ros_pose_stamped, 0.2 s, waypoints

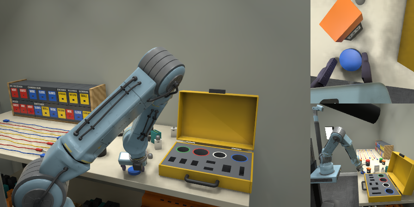R 479 -63 16, 48 13 -87, 25 -97 -1, 65. Base. Camera -336 -465 544, 89 37 -27, 38 -93 -2
pose: {position: {x: 0.4787, y: -0.0635, z: 0.0163}, orientation: {x: -0.959, y: -0.120, z: -0.255, w: 0.037}}
gripper: {position: 0.0652}
base: {forward: 0.0000, left: 0.0000, turn_left: 0.000}

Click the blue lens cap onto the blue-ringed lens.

pose: {position: {x: 0.4784, y: -0.0636, z: 0.0167}, orientation: {x: -0.960, y: -0.118, z: -0.251, w: 0.033}}
gripper: {position: 0.0252}
base: {forward: -0.0001, left: 0.0000, turn_left: -0.001}
